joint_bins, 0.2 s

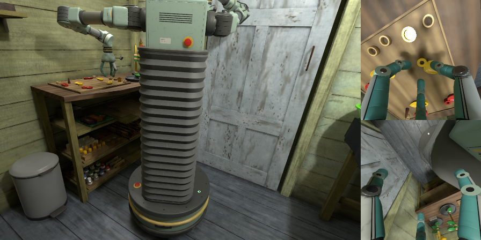R joints 103 27 -49 140 -98 138 161, 238 -138 1171, 0 0 -100, 0 100 0, 142, tips 0 -82 147, 71 41 147, -71 41 147. L joints 83 91 -103 116 -124 85 -111, 313 496 870, 0 0 -100, -38 -92 0, 46, tips 0 31 147, 27 -16 146, -27 -16 146. Torso joints 384. Base. Camera -997 -95 1117, 92 5 -39, 8 -100 6

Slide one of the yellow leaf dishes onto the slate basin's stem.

128 128 128 128 128 128 128 255 128 128 128 128 128 128 128 128 128 125 126 126 126 128 122 131 82 128 128 128 128 128 128 128 128 128 128 128 128 128
